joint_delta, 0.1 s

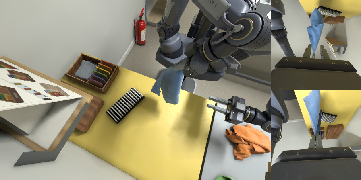R joints -51 36 -14 63 -33 113 -57, 427 -63 397, 1 -51 -86, 100 0 0, 2. L joints -4 37 -35 105 69 100 32, 427 140 236, 1 -100 -9, 100 1 0, 30. Torso joints 482. Base. Camera 740 -70 801, -36 -21 -91, -43 90 -4

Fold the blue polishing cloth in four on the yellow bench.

R502495500542506466519498 L515530505500502497469500 T520 B500500500
